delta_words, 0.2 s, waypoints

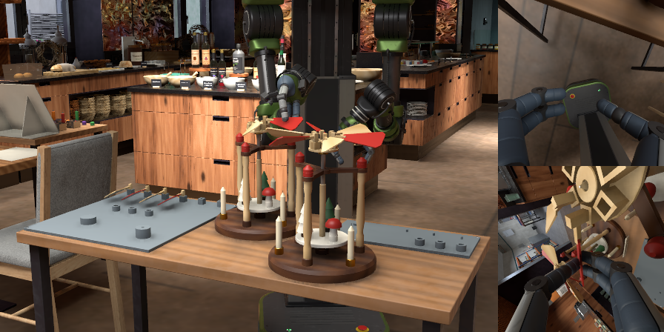R 95 240 1715, -11 60 -79, 38 76 53, 0, tips 0 -8 145, 12 5 146, -12 6 146. L 309 430 2022, -9 99 -14, -96 -4 29, 40, tips 0 29 129, 12 -28 131, -12 -28 130. Base. Camera 539, 0 21 98, 100 1 0

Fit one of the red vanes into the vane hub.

R left 12 near 13 cw 11 tipleft 1t500516492i500486493m500486493 L right 0 open 1t500500500i500500500m500500500 B500500500
